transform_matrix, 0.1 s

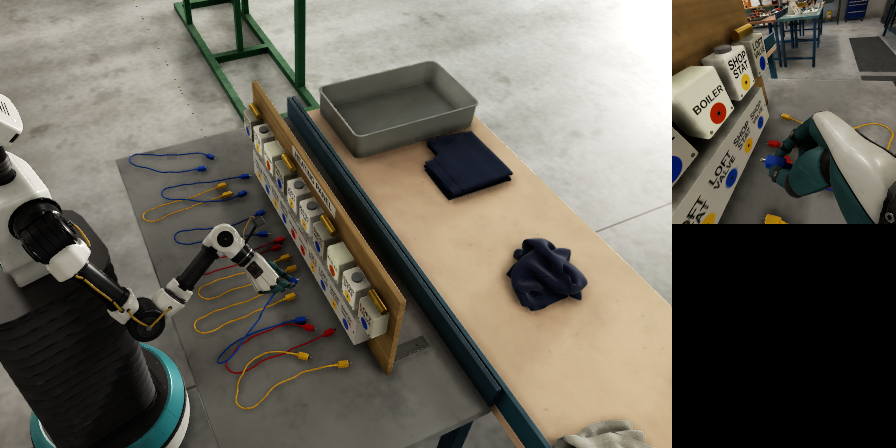R 495 -489 149, 65 -20 -74, -30 -95 -1, 3, tips 18 33 124, 19 57 126, 7 45 62, -10 43 56, -22 42 51. Base. Camera -146 -1343 1506, 47 50 -72, 75 -66 4
matrix: 0.699 -0.304 0.647 0.495 -0.227 -0.953 -0.202 -0.489 0.678 -0.006 -0.735 0.149; gripper: 0.003; thumb: 0.018 0.033 0.124; index: 0.019 0.057 0.126; middle: 0.007 0.045 0.062; ring: -0.010 0.043 0.056; little: -0.022 0.042 0.051
base: 0.000 0.000 0.000

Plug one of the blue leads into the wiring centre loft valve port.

matrix: 0.715 -0.326 0.619 0.518 -0.248 -0.945 -0.211 -0.487 0.654 -0.002 -0.757 0.098; gripper: 0.000; thumb: 0.021 0.055 0.116; index: 0.020 0.035 0.116; ring: -0.010 0.042 0.056; little: -0.021 0.042 0.051
